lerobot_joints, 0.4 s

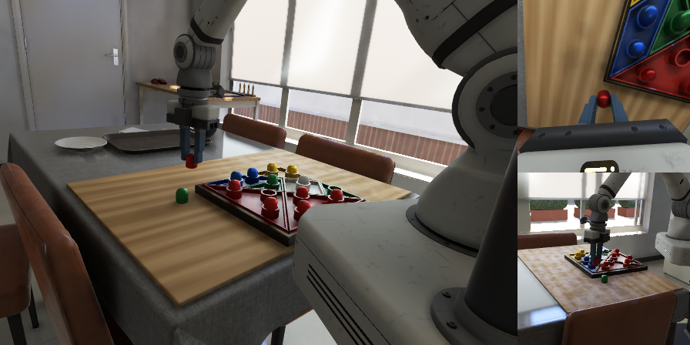R joints -32 40 100 0 40 77, 532 294 105, 1 0 -100, -71 -70 -1, 25. Torso joints 484. Camera -200 398 321, 89 -33 -32, -32 -94 9
{"j1.pos": -31.9, "j2.pos": 40.0, "j3.pos": 99.7, "j4.pos": 0.0, "j5.pos": 39.9, "j6.pos": 77.3, "grip.pos": 23, "t1.pos": 484.1}

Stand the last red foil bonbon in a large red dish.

{"j1.pos": -25.6, "j2.pos": 31.8, "j3.pos": 116.5, "j4.pos": -0.2, "j5.pos": 31.6, "j6.pos": 71.1, "grip.pos": 20, "t1.pos": 484.2}
